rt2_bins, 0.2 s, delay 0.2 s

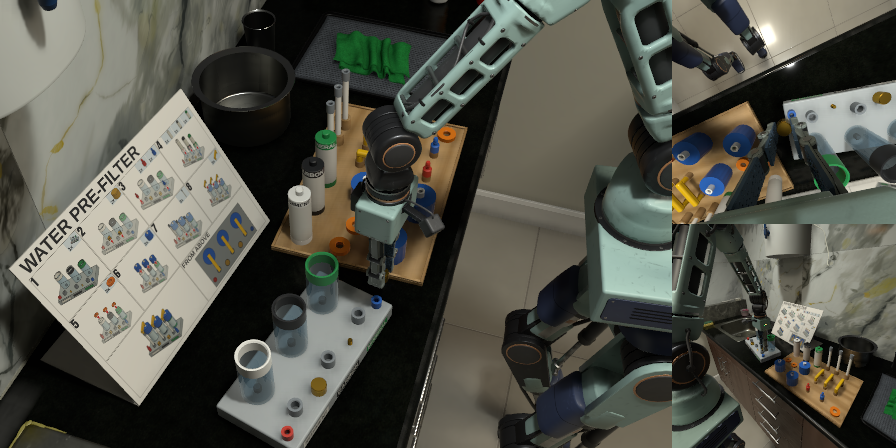R 427 130 112, 0 0 -100, 28 96 0, 24. Base. Camera 370 883 1082, 11 -65 -75, -98 -17 0

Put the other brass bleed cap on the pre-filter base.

0 137 155 121 128 127 185 255 128 128 128
